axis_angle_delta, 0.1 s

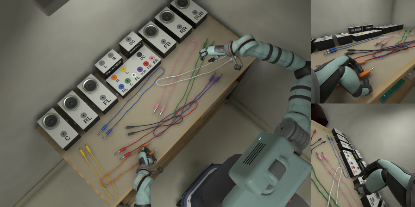R 559 -314 228, 22 13 -97, 84 48 25, 23, tips 13 22 105, 18 57 105, 4 57 105. L 478 132 -1, -10 -61 -79, -99 17 0, 11, tips 15 -23 90, 15 -56 91, 5 -37 61. Base. Camera 289 304 1421, 23 -25 -94, -73 -68 0

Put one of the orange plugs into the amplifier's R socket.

right position: 0.1 0.0 0.0; thumb: 0.0 0.0 0.0; index: 0.0 0.0 -0.1; middle: 0.0 -0.1 0.0
left position: 0.0 0.0 -0.1; rotation: 0.37 0.93 -0.03 0.1; gripper: 0.5; thumb: 0.0 -0.4 0.1; index: 0.0 0.5 0.0; middle: 0.0 0.0 0.2
base: 0.0 0.0 0.0
